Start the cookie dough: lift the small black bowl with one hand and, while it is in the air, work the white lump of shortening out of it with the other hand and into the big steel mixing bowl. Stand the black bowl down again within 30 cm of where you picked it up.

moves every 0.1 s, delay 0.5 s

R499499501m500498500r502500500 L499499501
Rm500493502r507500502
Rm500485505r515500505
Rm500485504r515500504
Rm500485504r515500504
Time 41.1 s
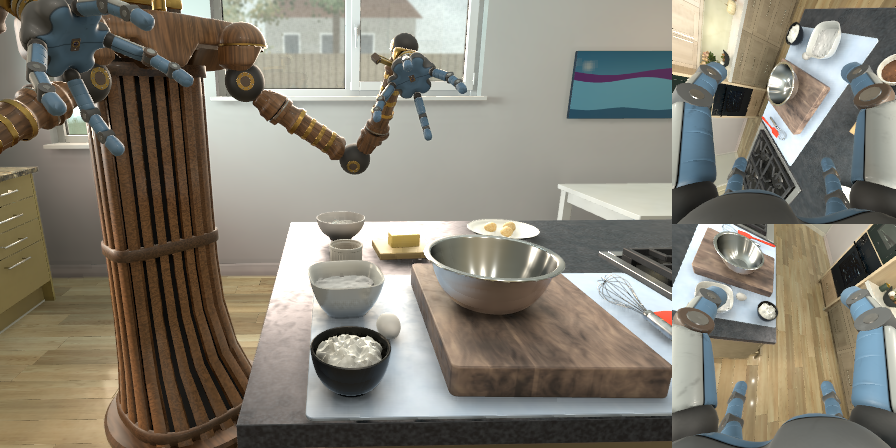C516 R428496422575559471453517413196t500390679i609500679m500609679r391500679e309535454 L555504551504554416407532516195t500610679i610500679m500390679r390500679e517554653

Rm500484503r516500503
Rm500484502r516500502
Rm500484502r516500502
Rm500484501r516500501
Rm500484500r516500500
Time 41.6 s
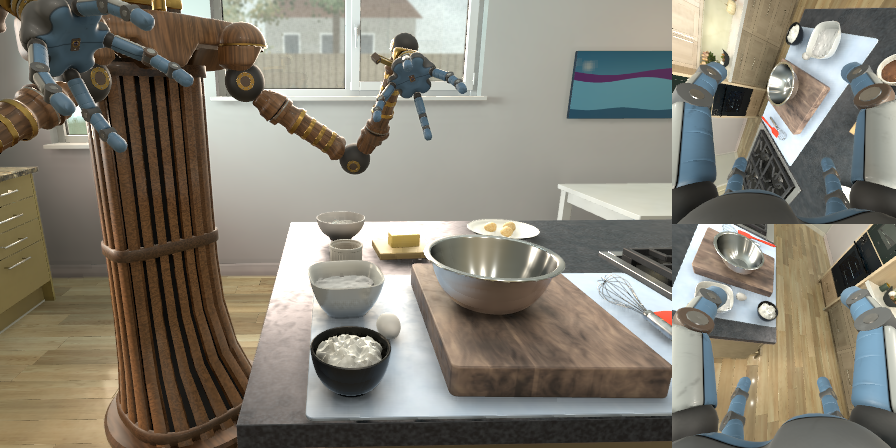C516 R428496422575559471453517413187t500390679i609500679m500597683r403500683e309535454 L555504551504554416407532516195t500610679i610500679m500390679r390500679e517553653

Rm500484500r516500500
Rm500485499r515500499
Rm500485498r515500498
Rm500485498r515500498
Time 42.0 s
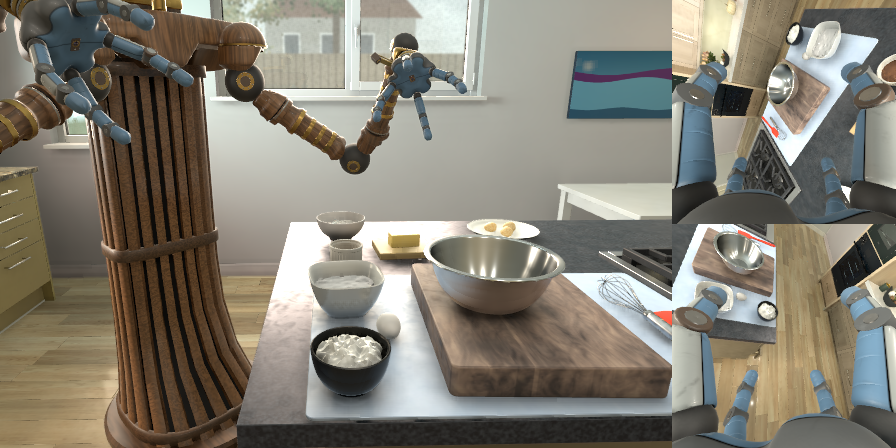C516 R428496422575559471453517413168t500390679i609500679m500578686r422500686e309535454 L555504551504554416407532516195t500610679i610500679m500390679r390500679e517553653

Rm500487497r513500497
Rm500490497r510500497
R498499502m500494497r506500497
Rm500495497r505500497
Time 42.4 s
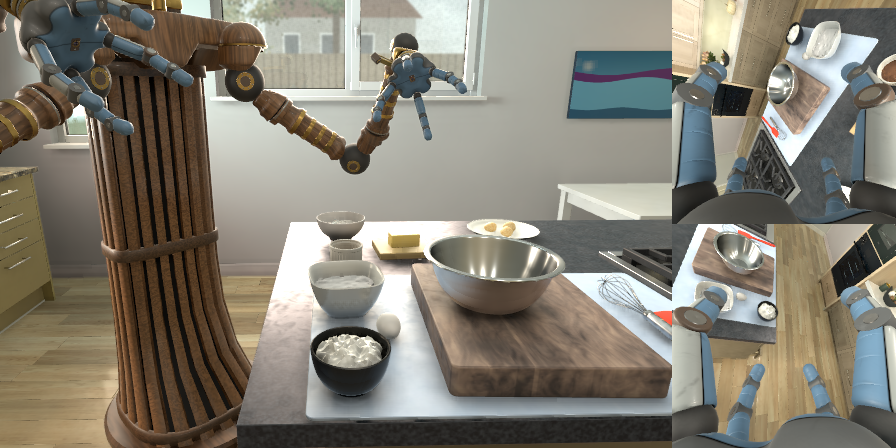C516 R428496422575559471453517413148t500390679i609500679m500558686r442500686e309535454 L555504551504554416407532516195t500610679i610500679m500390679r390500679e517553653

Rm500495497r505500497
hold
hold
R502502501 L501501499500499501500t500497500i496500500m500503500r503500500
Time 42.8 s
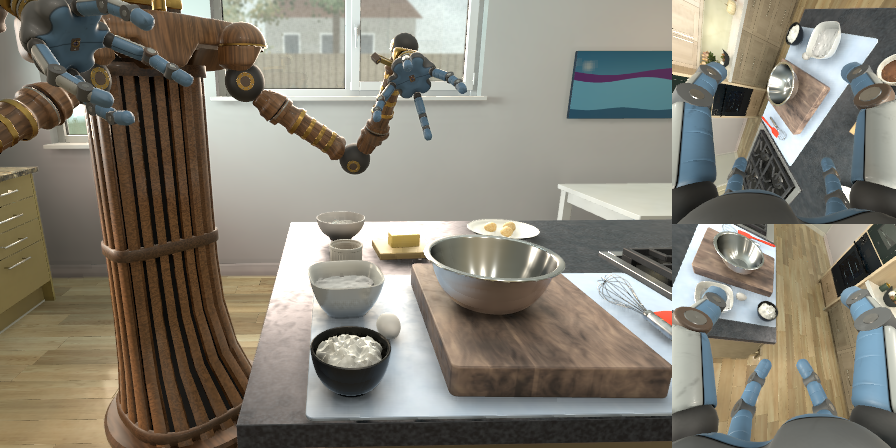C516 R428496422575559471453517413132t500390679i609500679m500542683r458500683e309535454 L555504551504554416407532516195t500610679i610500679m500390679r390500679e517553653

R506505500501501500500 L503502496500498502500t500491500i491500500m500509500r509500500
R511511498503503501500 L505503491500497504500t500488500i488500500m500512500r512500500
R516517497504504502500 L508505487500495506500t500490500i489500500m500511500r511500500
R521522496504504502500 L511508483500493509500t500493500i489500500m500511500r511500500
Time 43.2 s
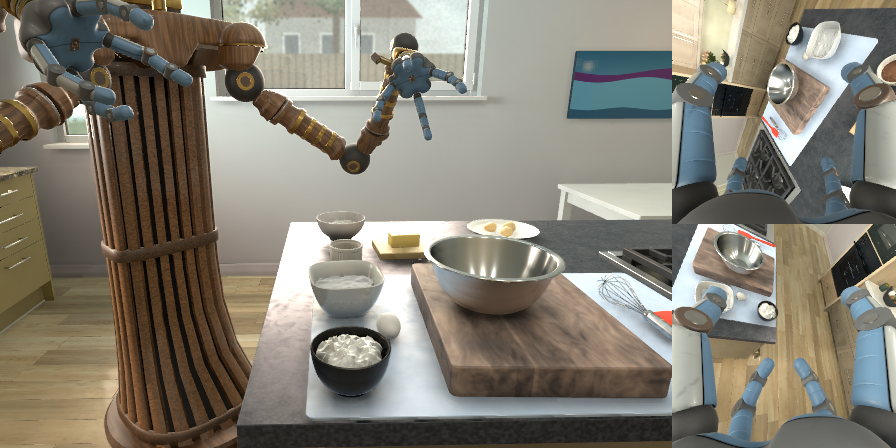C516 R427496423575559471453517413126t500390679i609500679m500535679r465500679e309535454 L555504551504554416407532516195t500610679i610500679m500390679r390500679e517553653

R526526495505505502500e519505497 L513509480500492510500t500495500i489500500m500511500r511500500
R530531494507506503500e522504496 L515510476500491511500t500495500i489500500m500511500r511500500
R532534493507507503500e526506497 L517510474500489512500t500494500i489500500m500511500r511500500
R533536493507507503500e529508498 L517511473500489513500t500492500i489500500m500511500r511500500
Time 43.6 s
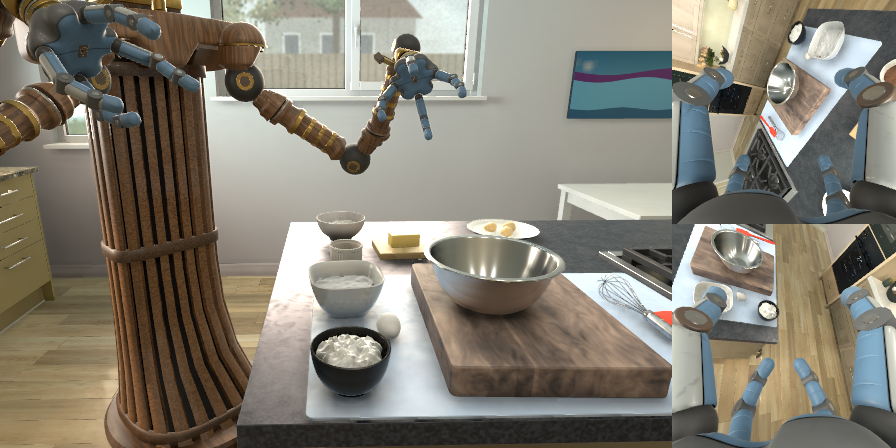C516 R431500422573561471450519415126t500390679i609500679m500535679r465500679e311536454 L557505548504554416405527513178t500599679i598500679m500401679r401500679e517553652

R533536493507507503500e530507498 L517511472500489513500t500492500i489500500m500511500r511500500
R533535493507508503500e530506498 L518512473500489513500t500491500i488500500m500511500r511500500
R533535493507508503500e531505499 L518511473500489513500t500491500i488500500m500512500r512500500
R534535493507507503500e531504500 L517511473500489513500t500491500i495500500m500505500r505500500
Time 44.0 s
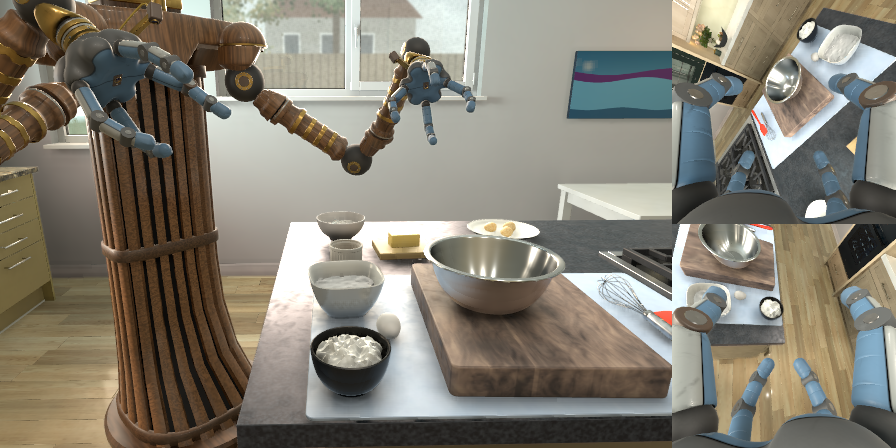C516 R443513419569567471443524421126t500390679i609500679m500535679r465500679e320538453 L563509538505555417401511501157t500591679i585500679m500415679r415500679e518553646

R534536492507507503500e532503500 L517511472500489512500t500491500i496500500m500505500r505500500
R533536492507507503500e532503501 L517511472500489512500t500491500
R533535492507507502500e533501501 L517511472500489513500t500498499i494500499m500506499r506500499
R533535492507508502500e534500502 L517510473500489513500t500491499i483500497m500517497r517500497
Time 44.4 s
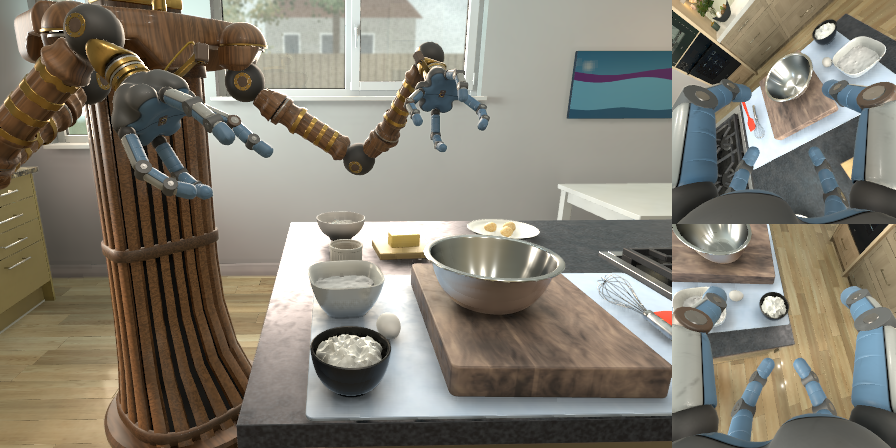C516 R458529415562573472433529431126t500390679i609500679m500535679r465500679e332541452 L572515526507557418402490485132t500580679i571500679m500428679r428500679e520551638

R533535493506507503500e536499503 L517511473500489512500t500496500i501500500m500499500r499500500
R531532493506506503500e534498503 L516510475500489511500i505500501m500495501r495500501
R527528494505506502500e531497503 L514508478500490510500
R522523495504505501500e526497503 L511506482500492508500
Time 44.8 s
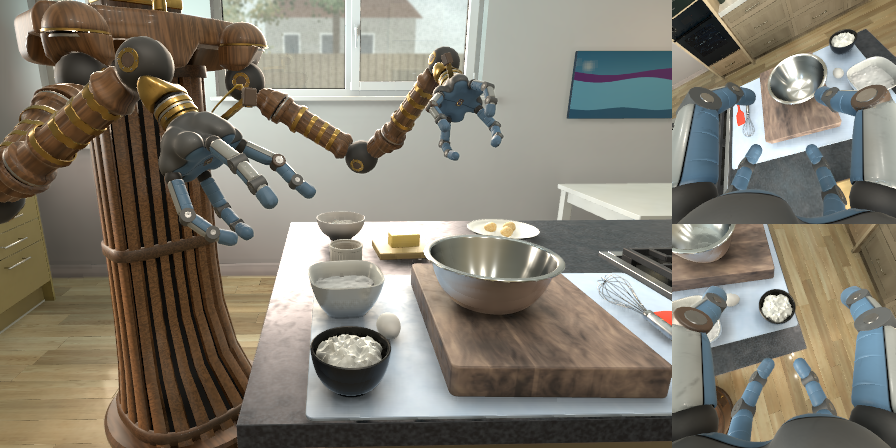C516 R473545412555580474425533442126t500390679i609500679m500535679r465500679e345542452 L580520513508559420409471470115t500569679i566500679m500435679r435500679e522548629

R517517496503504501500 L509504486500494506500
R511511497503503500500 L506502491500496504500
R507506498502502500500 L503501495499497503500
R503503500 L500500498
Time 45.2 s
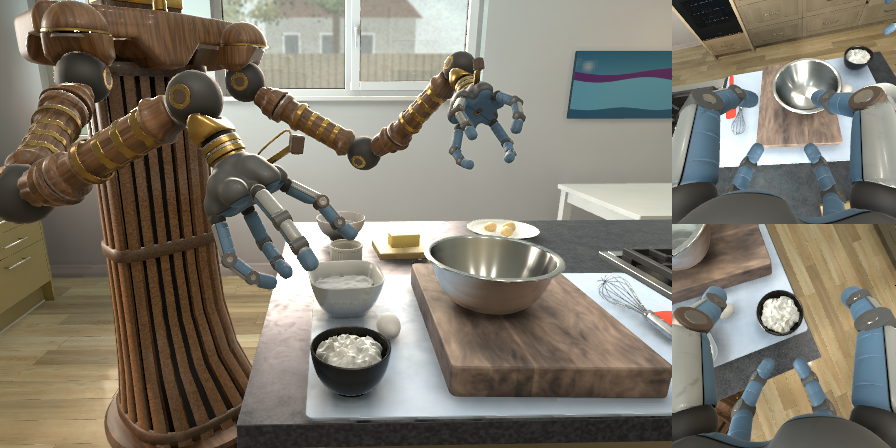C516 R487561409548585478418534454126t500390679i609500679m500535679r465500679e359541453 L588526502509561421422455457108t500564679i563500679m500437679r437500679e523544620

hold
hold
hold
hold
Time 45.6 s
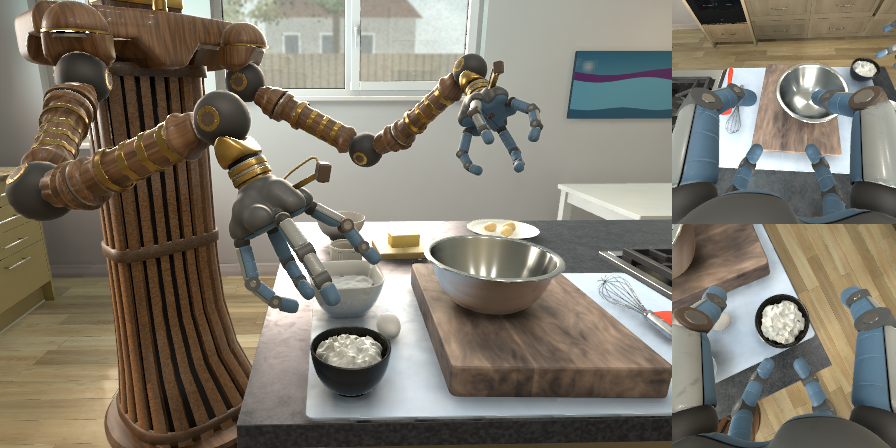C516 R494568407546587480415535460126t500390679i609500679m500535679r465500679e368540455 L592528496509562422430448451109t500565679i564500679m500436679r436500679e524540615

hold
hold
L498498501
hold
hold
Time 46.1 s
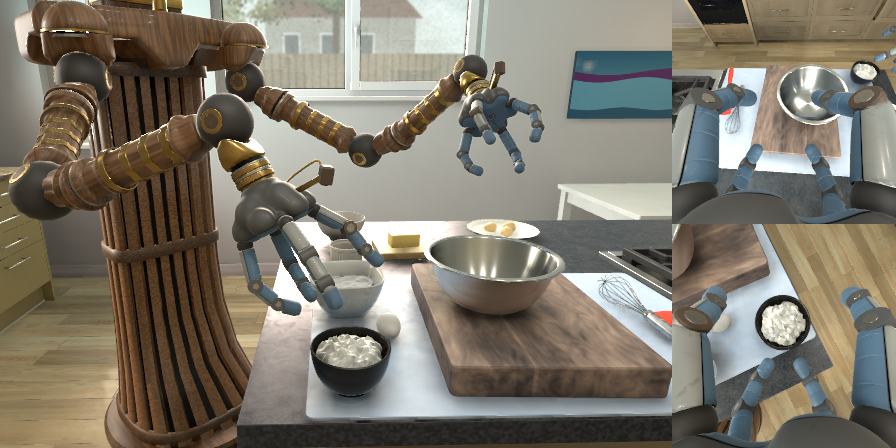C516 R495569407546587480415535460126t500390679i609500679m500535679r465500679e369540455 L593528495509561422431447451109t500565679i564500679m500436679r436500679e524541614

hold
R498503501
R498509501
R498517502
R498523502
R499528501e500510506
R500530500e501509506
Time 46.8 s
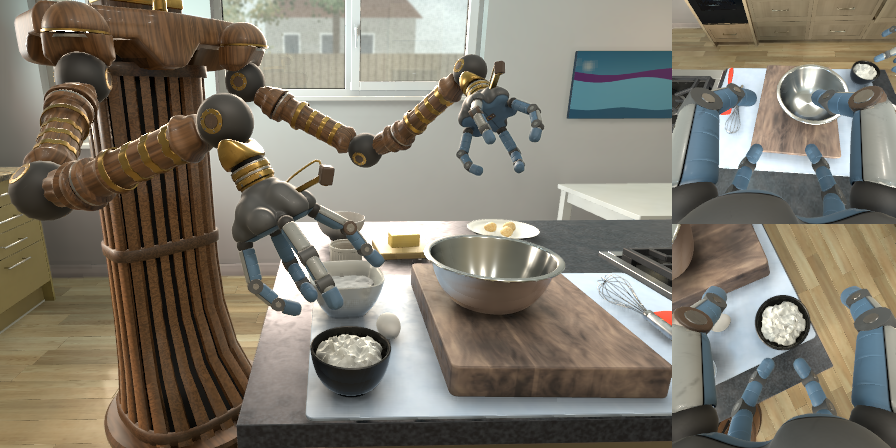C516 R495569407546587480415535460126t500390679i609500679m500535679r465500679e369540455 L592528496509561421431447451109t500565679i564500679m500436679r436500679e524541614

R501529499e504509507
R504526499e507507507
R506521498e510503505
R507517498e511501504
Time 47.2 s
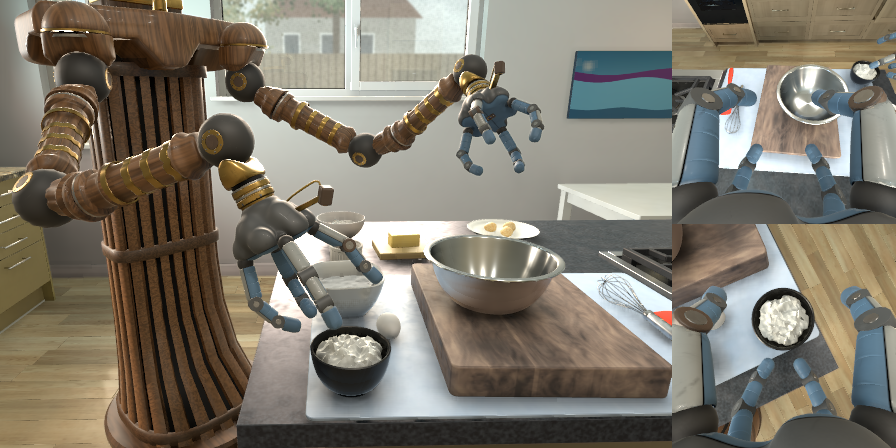C516 R495578407546587480415535460126t500390679i609500679m500535679r465500679e368544457 L592528496509561421431447451109t500565679i564500679m500436679r436500679e524541614

R505513498e510500503
R504510498e509499502
R502505498
R501502499
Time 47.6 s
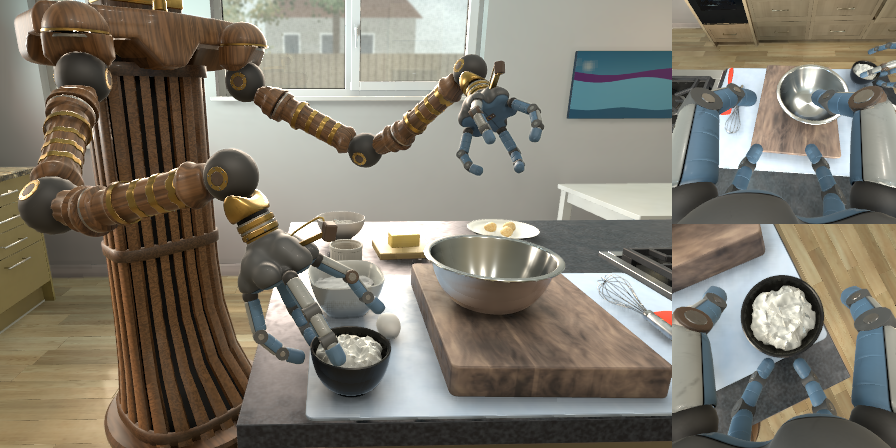C516 R496590407545587480415535460126t500390679i609500679m500535679r465500679e368548460 L592528495509561422431447451109t500565679i564500679m500436679r436500679e524541614

R501500500
hold
R499499501
hold
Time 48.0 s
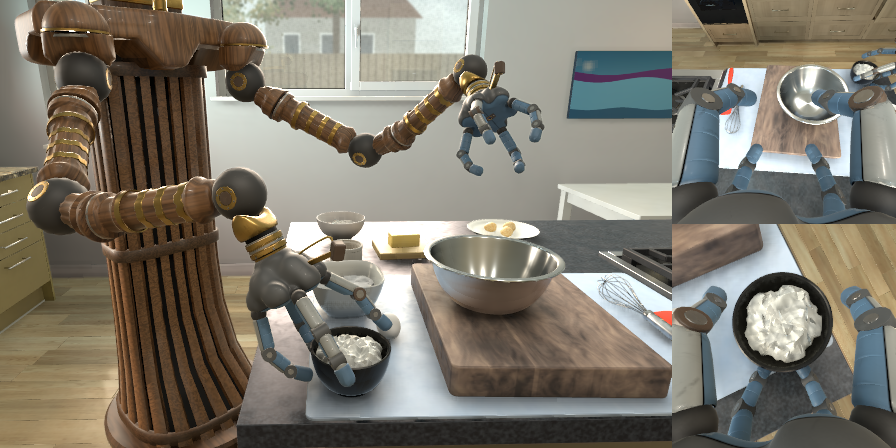C516 R499596405545587480415535460126t500390679i609500679m500535679r465500679e371549461 L592528496509561422431447451109t500565679i564500679m500436679r436500679e524541614

Rt500504500i500500499m500494501r506500501
Rt500509501i489500503
Rt500510501m500494500r506500500
Rt500511501i488500503m500494500r506500500
Rt500511500i492500501m500494500r506500500
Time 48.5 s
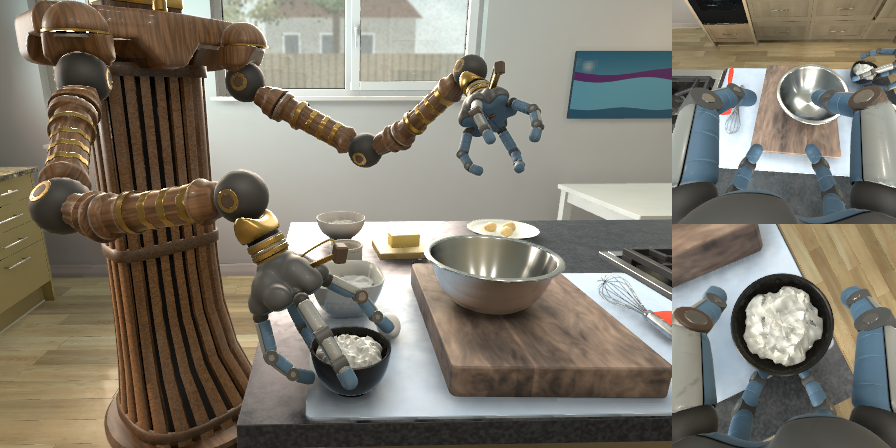C516 R500597405546587480415535460126t500390679i609500679m500535679r465500679e372549461 L592528496509561421431447451109t500565679i564500679m500436679r436500679e524541614

Rt500511500i494500501m500494500r506500500
Rt500514500i494500500m500494500r506499500
Rt500517500i495500500m500494500r506498500
Rt500520500i495500500r506496500
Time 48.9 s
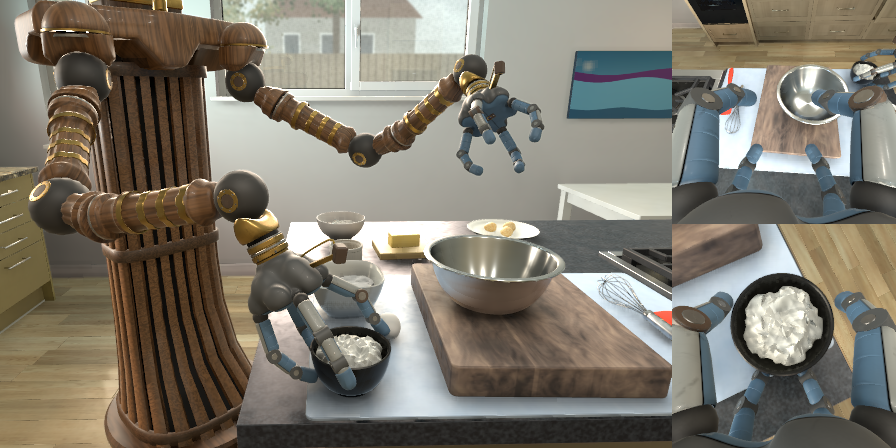C516 R500597405546587480415535460109t500400680i600500681m500529680r471500680e372549461 L592528496509561421431447451109t500565679i564500679m500436679r436500679e524541614

Rt500524499i493499500m499494500r506494500 L498499500
Rt500527499r506491500
Rt500529498m498494499r506490499
hold
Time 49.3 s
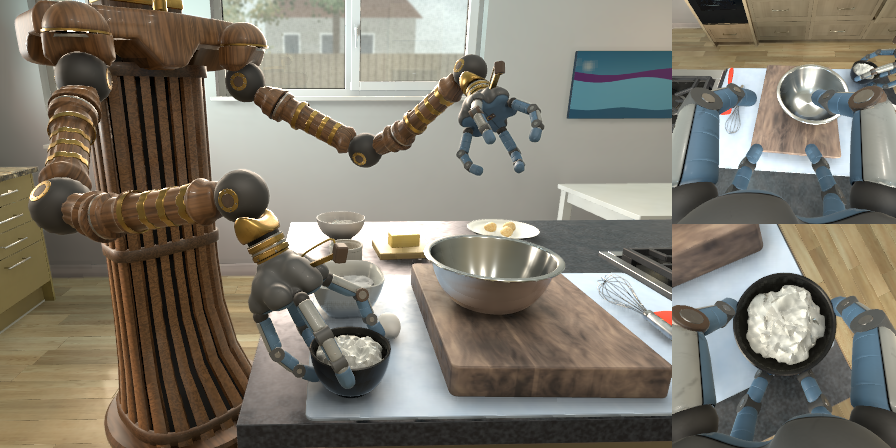C516 R500596405545587480415535460098t500409679i592500682m500527682r475502681e372549461 L592528496509561421431447451109t500565679i564500679m500436679r436500679e524541614

hold
R498498500
R498494499
R499487499
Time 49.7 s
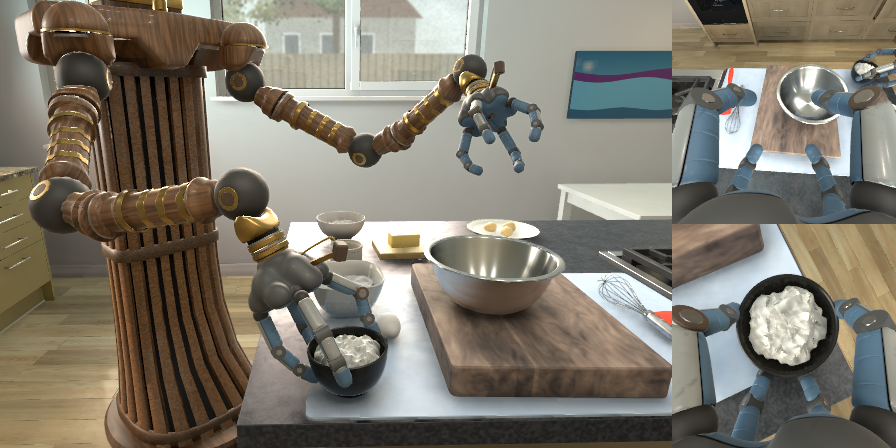C516 R500596406545587480415535460093t500416678i592504681m500529685r475503684e372549461 L592528496509561421431447451109t500565679i564500679m500436679r436500679e524541614

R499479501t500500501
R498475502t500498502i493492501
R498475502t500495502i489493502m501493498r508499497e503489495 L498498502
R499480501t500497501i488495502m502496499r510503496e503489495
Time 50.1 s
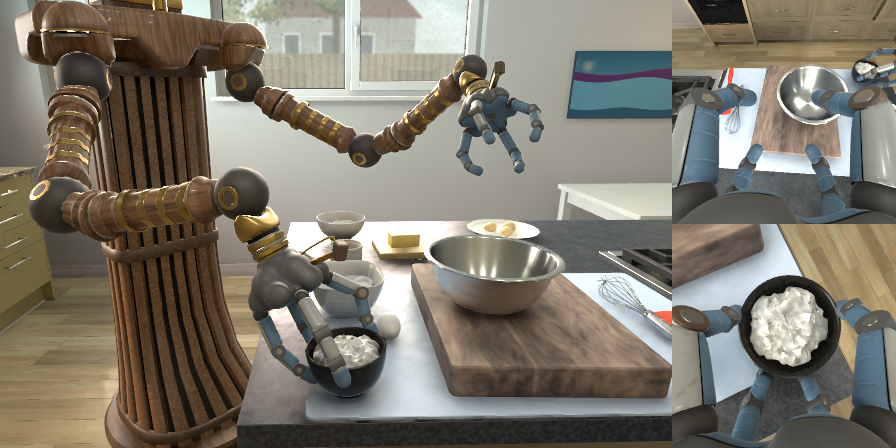C516 R500596405545587480415535460092t500420678i593506681m500531686r475503684e372548461 L592528496509561421431447451109t500565679i564500679m500436679r436500679e524541614

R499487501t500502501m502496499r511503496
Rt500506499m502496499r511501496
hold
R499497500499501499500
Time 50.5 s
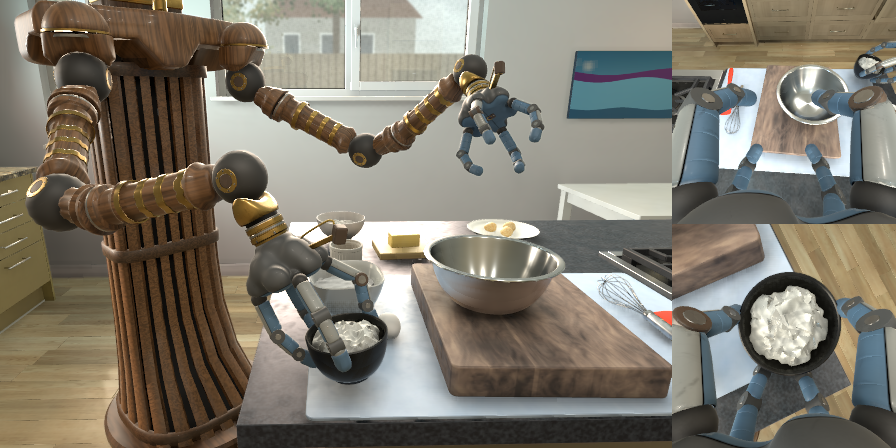C516 R499588405545587480415535461090t500418680i595503680m497527684r475495685e372546460 L592528495509561422431447451109t500565679i564500679m500436679r436500679e524541614

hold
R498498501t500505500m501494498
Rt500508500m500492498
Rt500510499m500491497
